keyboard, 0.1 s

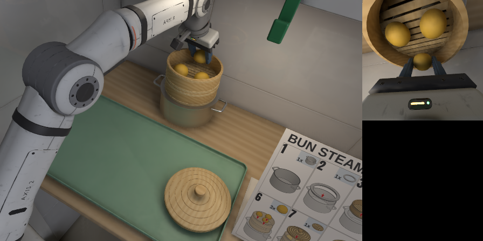R 120 425 709, 26 90 36, -81 0 58, 48. Camera 1432, 9 72 69, 99 -13 0

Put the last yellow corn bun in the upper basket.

> f10 x1
